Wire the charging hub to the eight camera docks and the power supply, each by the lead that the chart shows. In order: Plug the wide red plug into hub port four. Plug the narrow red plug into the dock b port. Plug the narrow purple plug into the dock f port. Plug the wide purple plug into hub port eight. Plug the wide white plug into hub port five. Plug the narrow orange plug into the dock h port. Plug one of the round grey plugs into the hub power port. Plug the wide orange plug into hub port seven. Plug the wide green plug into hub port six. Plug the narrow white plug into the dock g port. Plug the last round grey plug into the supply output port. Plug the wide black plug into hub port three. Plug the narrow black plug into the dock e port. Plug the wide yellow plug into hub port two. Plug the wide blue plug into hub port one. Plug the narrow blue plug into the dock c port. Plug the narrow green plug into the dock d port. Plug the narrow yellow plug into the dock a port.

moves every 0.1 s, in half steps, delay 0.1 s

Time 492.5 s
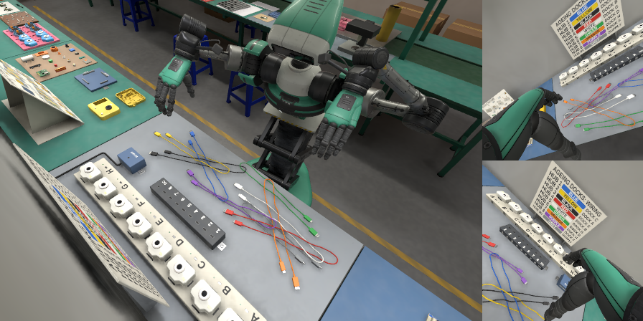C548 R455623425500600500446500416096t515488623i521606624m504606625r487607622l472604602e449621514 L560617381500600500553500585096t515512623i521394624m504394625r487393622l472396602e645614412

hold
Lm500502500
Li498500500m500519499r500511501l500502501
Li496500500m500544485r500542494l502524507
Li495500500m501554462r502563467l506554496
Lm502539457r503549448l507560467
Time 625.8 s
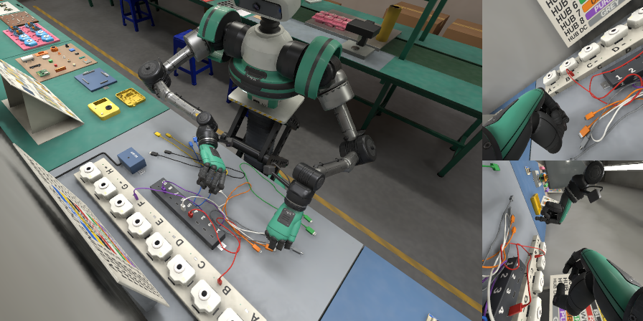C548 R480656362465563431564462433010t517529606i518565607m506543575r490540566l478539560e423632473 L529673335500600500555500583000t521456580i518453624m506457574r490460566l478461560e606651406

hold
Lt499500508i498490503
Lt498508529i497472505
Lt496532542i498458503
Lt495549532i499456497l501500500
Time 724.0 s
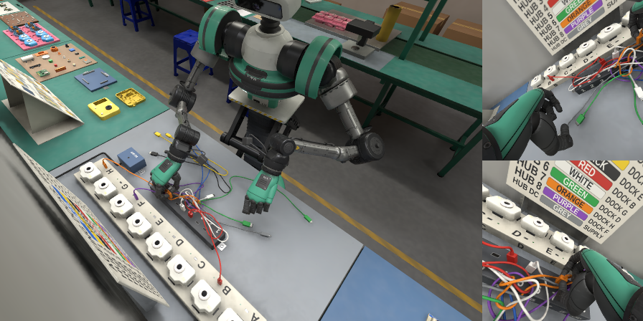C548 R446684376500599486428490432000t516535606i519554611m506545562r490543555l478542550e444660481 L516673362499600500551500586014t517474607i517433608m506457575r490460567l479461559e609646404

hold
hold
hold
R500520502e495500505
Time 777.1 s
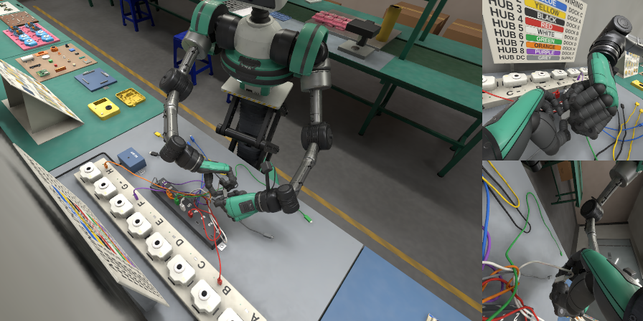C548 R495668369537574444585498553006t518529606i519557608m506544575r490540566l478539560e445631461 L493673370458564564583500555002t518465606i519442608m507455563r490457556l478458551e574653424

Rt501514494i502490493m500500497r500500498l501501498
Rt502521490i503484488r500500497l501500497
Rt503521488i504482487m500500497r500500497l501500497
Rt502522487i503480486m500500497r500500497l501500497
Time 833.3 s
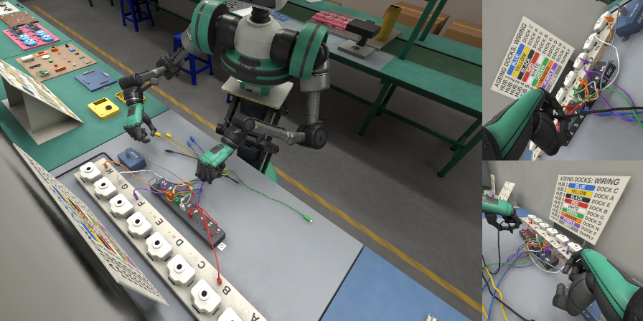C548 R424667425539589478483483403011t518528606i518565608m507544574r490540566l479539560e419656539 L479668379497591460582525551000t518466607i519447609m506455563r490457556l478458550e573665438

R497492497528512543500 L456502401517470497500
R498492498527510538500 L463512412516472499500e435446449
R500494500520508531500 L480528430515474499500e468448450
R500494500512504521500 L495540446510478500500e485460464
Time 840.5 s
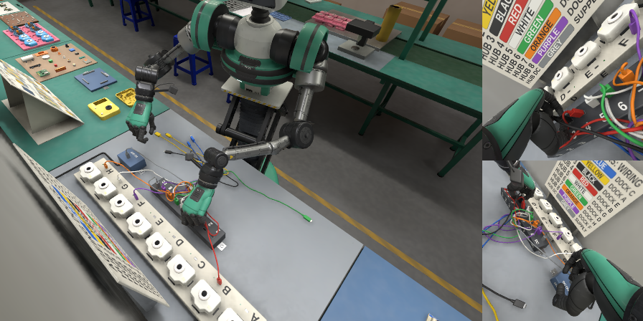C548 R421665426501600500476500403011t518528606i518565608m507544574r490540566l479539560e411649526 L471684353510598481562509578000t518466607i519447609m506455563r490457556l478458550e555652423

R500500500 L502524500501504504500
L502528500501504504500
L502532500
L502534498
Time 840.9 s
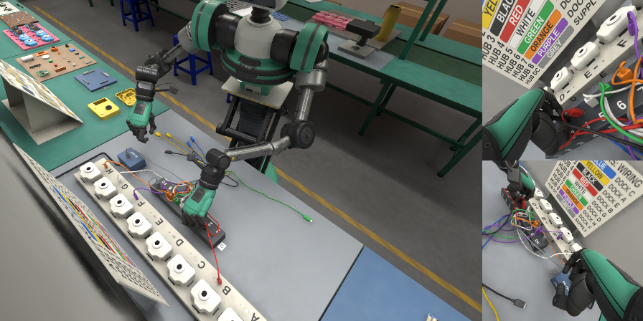C548 R422665426500600500476500403011t518528606i518565608m507544574r490540566l479539560e411649527 L471685353507598480564511576000t517466607i519447609m506455563r490457556l478458550e556652424

L500528498
hold
hold
hold
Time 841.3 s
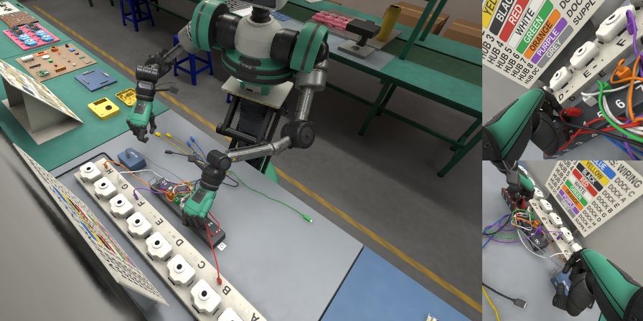C548 R422665426500600500476500403011t518528606i518565608m507544574r490540566l479539560e411649527 L471686353506598480564512576000t517466607i519447609m506455563r490457556l478458550e556653424

L500522498t504479487i505520484m500500501r500501501l500500501
L500516498t502489494i502509492m500501505r500502504l501502502
L500510500500500500500t501501499i499494498m500502508r500502507l501503505
L500502500t501506501i499489499m500501505r500502508l501502507
R498500498 L500498498t501507503i499488500m500500503l500501506
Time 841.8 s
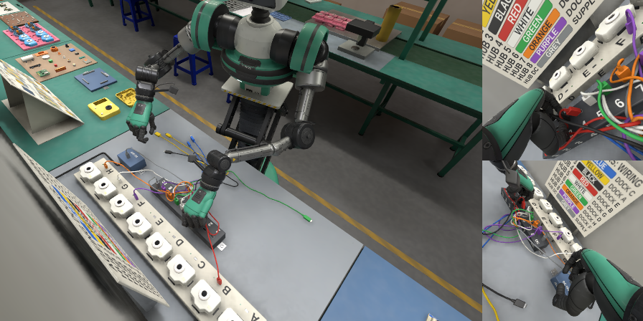C548 R422665426500600500476500403011t518528606i518565608m507544574r490540566l479539560e411649527 L471687353506598480564511576001t517466605i519443607m507457568r490459561l479461554e557653424

L500494500t501507501i499493500m500500504r500501503
L502488500i500498500m500499508
L502480500i500501500m499499508r500500501
L502466498t500501500
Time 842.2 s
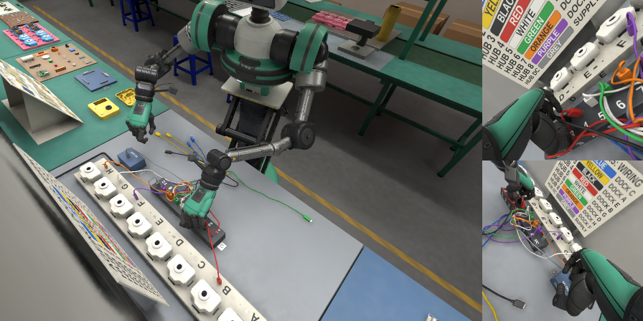C548 R421665426501600500476500403011t518528606i518565608m507544574r490540566l479539560e411649527 L472684353506598480564511576013t518473606i518434608m506456577r490460566l479461559e557653424

L500452500498498498500m500500499
L494446507497498493500t500498500
L487452514498498489500
L484468517498498489500m500500498
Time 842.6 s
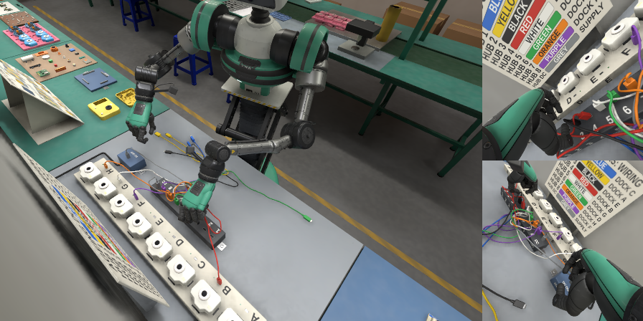C548 R421665426500600500476500403011t518528606i518565608m507544574r490540566l479539560e411649527 L471676354509597479563510577012t518473607i518435607m506456576r490460566l479461559e556651423

L485482515498496489500
hold
hold
hold
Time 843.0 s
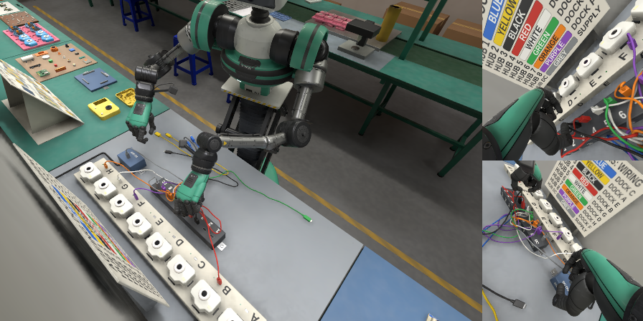C548 R421665426501600500476500403011t518528606i518565608m507544574r490540566l479539560e411649527 L469673356515596478562508578011t518472606i518435607m506456574r490460566l479461559e552648422

hold
L497512503500502500500
L495524505
L492540509500502502500
L490544508
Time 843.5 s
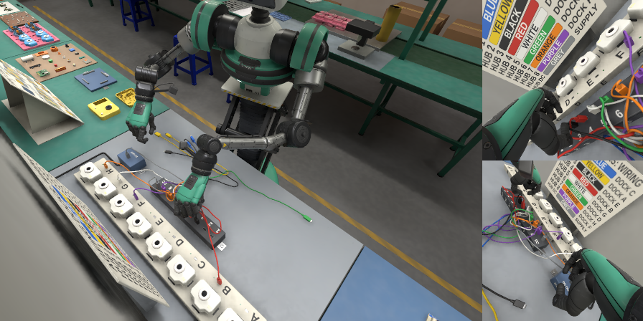C548 R421665426501600500476500403011t518528606i518565608m507544574r490540566l479539560e411649527 L468676357515596478563508577011t518472606i518435607m506456574r490460566l479461559e552649422

L490544508
L492538507
L495530503500502500500
L498518502
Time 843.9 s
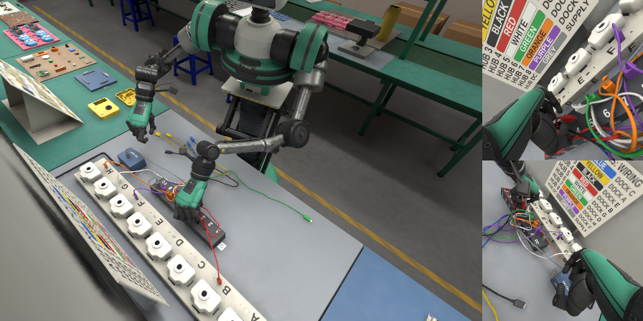C548 R421665426501600500476500403011t518528606i518565608m507544574r490540566l479539560e411649527 L467684358514597478564509577011t517471606i518435607m506456574r490460566l479461559e551652425

L500510502
Lm500500501
L500506500m500500502
hold
Lt501500501
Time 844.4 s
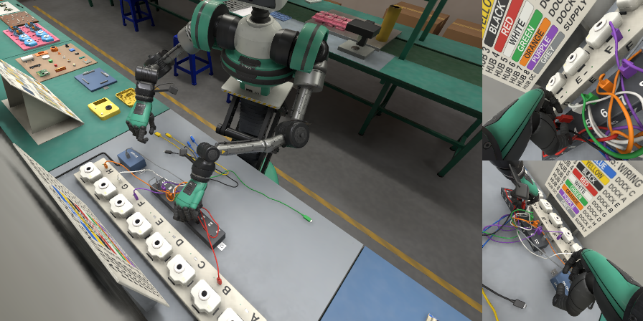C548 R421665426500600500476500403011t518528606i518565608m507544574r490540566l479539560e411649527 L466685358513597478564509576010t517471606i518435607m506456573r490460566l479461559e551652425

Lt500496500i500505500
Lt500495500m500500501
Li500505500
Li501505500
Li501505500
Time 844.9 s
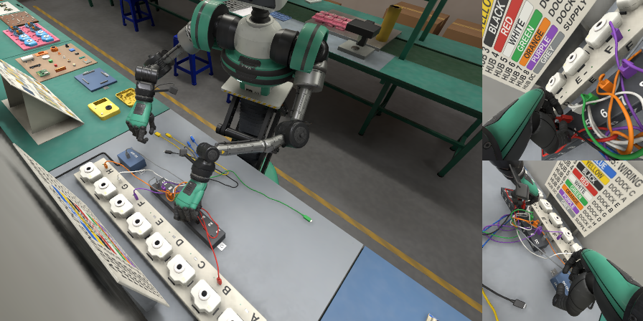C548 R421665426500600500476500403011t518528606i518565608m507544574r490540566l479539560e411649527 L466685358513597478564509576004t517467606i518440608m506457573r490460566l479461559e551652425

Lt501503500i501505500
Li500505500
Li500505500
Lt500497499i500503498
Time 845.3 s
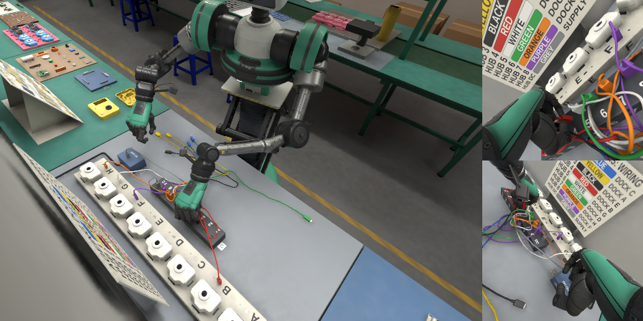C548 R421665426501600500476500403011t518528606i518565608m507544574r490540566l479539560e411649527 L466685358513597478564509576002t517469606i519446608m506456573r490460566l479461559e551652425

Lt501487495i502510493m500500498r500499498l500499498
Lt503479489i504517487m500500497r500500497l501500497
Lt503478487i504520485m500500497r500500497l501499497
Lt503478487m500500497r500500497l501499498
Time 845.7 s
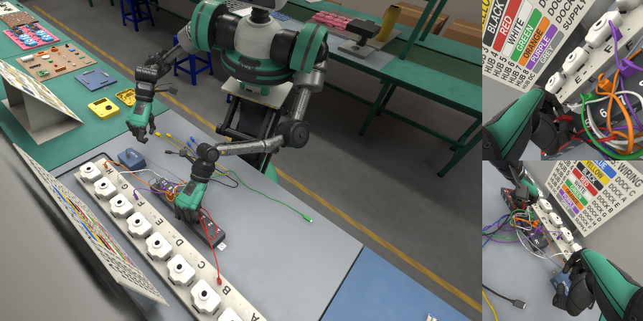C548 R421665426501600500476500403011t518528606i518565608m507544574r490540566l479539560e411649527 L466685358513597478564509576000t518466606i520447608m506456572r490460564l479461557e551652425

Lm500500497r500500497l500500498
Lt503478486i504521484m500500497r500500497l500500498
Li505522483m500500497r500500497l500500498
hold
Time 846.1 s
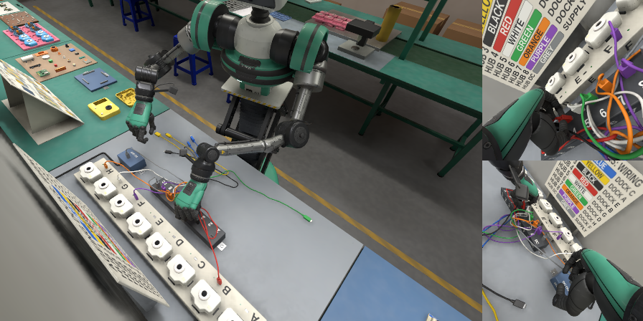C548 R421665426501600500476500403011t518528606i518565608m507544574r490540566l479539560e411649527 L466685358513597478564509576000t517465606i519446609m506456570r491460560l479460554e551652425

L500502500498498498500m500500497r500499497l500499498
L500506500498498491500
L498510500495498485500
L498516500497500487500t503477485m500500497r499499499l500499499
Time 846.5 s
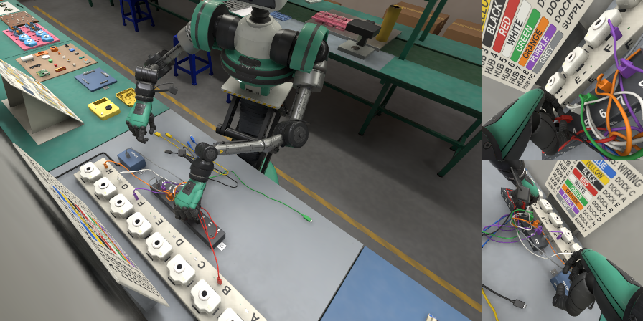C548 R421665426500600500476500403011t518528606i518565608m507544574r490540566l479539560e411649527 L466685358517596477564508577000t517466607i519446609m506455569r491459557l479459552e551652425

L498520500499502494500
L500524498
L502528498m500500497r500498499
L502532498
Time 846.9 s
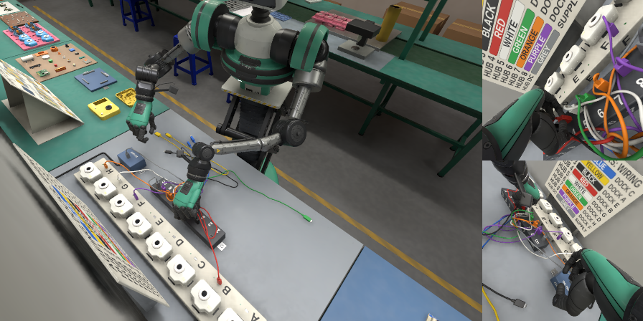C548 R422665426500600500476500403011t518528606i518565608m507544574r490540566l479539560e411649527 L466686358520595475564507576000t516465606i519446609m506454567r490458556l478458551e548651425

L502532498
L503532497
hold
hold
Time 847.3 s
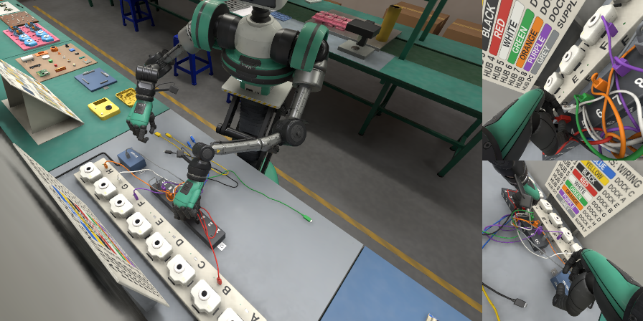C548 R422665426500600500476500403011t518528606i518565608m507544574r490540566l479539560e411649527 L466686359519595475564507576000t515465606i519446609m506454566r490457556l478458551e548651425

L503526497t505478487i505522483m500500498
L502520498500500498500t504484491i503515488m500501500r500501502l500501501
L502512500t503496499i501501495m500502504r500502505l500501503
L500504500500500500500t502505502i498490499m500504506r500504507l501502506e507498495
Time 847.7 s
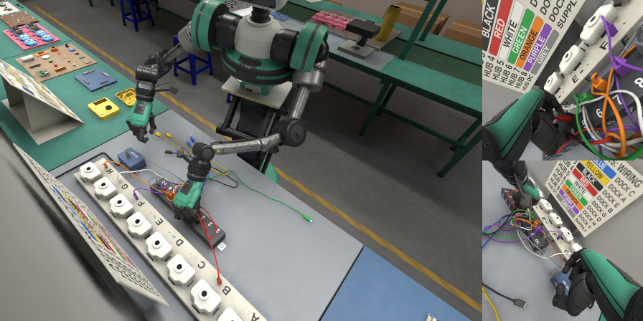C548 R422665426500600500476500403011t518528606i518565608m507544574r490540566l479539560e411649527 L466686359520595475564507576000t516465605i519445608m506454567r490458558l478459552e549651425

L498500500t502507503i498489500m500502507r500502507
L500496500t502508502i498490501m500502506l500501502
L502490500t501505500i499497500m500500505r500499503l500500502
L505476497t501503499m500500504
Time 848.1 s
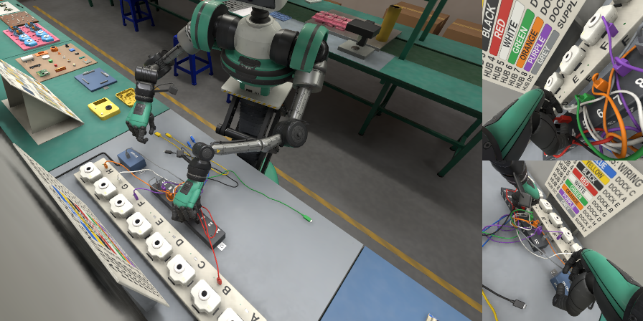C548 R421665426501600500476500403011t518528606i518565608m507544574r490540566l479539560e411649527 L466686359520595475565507576011t517472607i517434608m506457573r490460565l478461557e549651424

L510454492i500501500m500499503r500500501
L519434488t501500500m500499500l500500501
L535422491502500502500t500498500m500500499
L551420499505500505500m500500498
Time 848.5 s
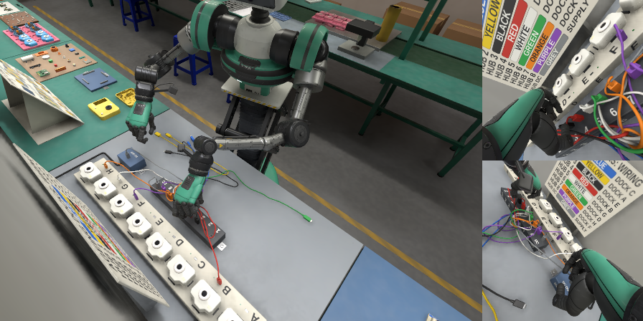C548 R421665426501600500476500403011t518528606i518565608m507544574r490540566l479539560e411649527 L468676357519595475565507576013t518474607i517435608m506456576r490460566l478461559e551649423

L572432515509500506500
L589448531512500509500
L605468545514498511500
L612482550516498512500
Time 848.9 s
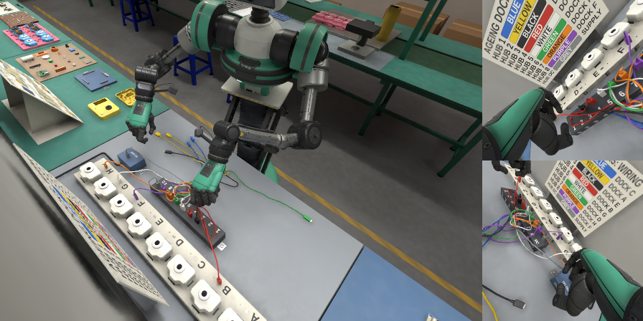C548 R421665426501600500476500403011t518528606i518565608m507544574r490540566l479539560e411649527 L483663361514597480564506576011t518472607i517435608m506457574r490460566l478461559e562650421

L616492551518498512500e606520529
L616496551520498512500
L610498550518498512500
L600498548516498510500
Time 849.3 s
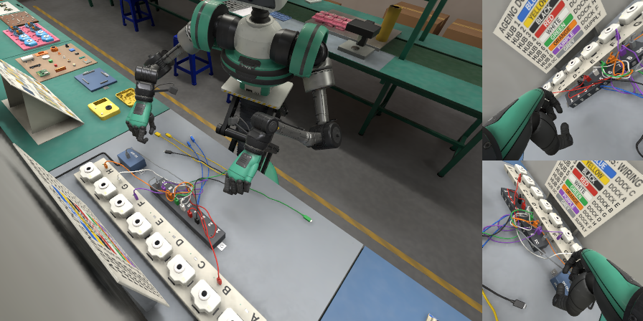C548 R421665426501600500476500403011t518528606i518565608m507544574r490540566l479539560e411649527 L508662373504600493562503578011t518472607i517435608m506457574r490460566l478461559e588655429

L574500536513498507500
L548500523509498504500
L522502511506500501500
L509500504
